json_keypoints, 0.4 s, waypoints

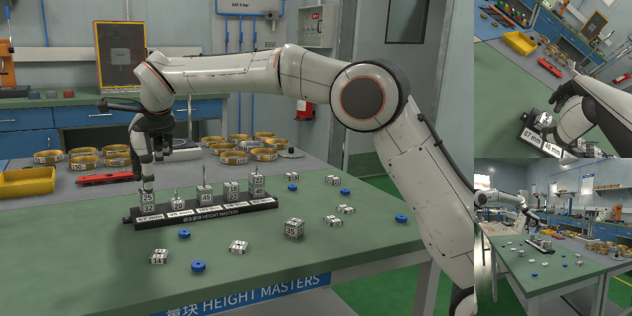R 692 395 888, 0 1 -100, 100 -1 0, 57, tips 21 24 178, 33 112 180, 9 93 174, -14 57 94, -30 55 85. Base. Camera -243 532 1219, 89 -36 -29, -38 -93 1
{"arm": {"points": [691.9, 393.8, 1007.8, 653.1, 395.2, 887.9, 730.3, 394.5, 887.8], "thumb": [21.3, 24.1, 178.1], "index": [32.8, 111.9, 180.3], "middle": [8.5, 93.4, 173.8], "ring": [-13.8, 57.3, 93.6], "little": [-30.3, 55.4, 84.8]}, "base": [0.0, 0.0, 0.000]}

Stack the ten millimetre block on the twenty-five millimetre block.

{"arm": {"points": [692.1, 393.9, 1007.6, 632.7, 395.4, 887.8, 751.0, 394.4, 887.5], "thumb": [21.3, -15.5, 175.8], "index": [22.7, 148.5, 176.4], "middle": [8.6, 60.8, 109.0], "ring": [-13.9, 57.3, 93.2], "little": [-30.0, 55.4, 85.0]}}
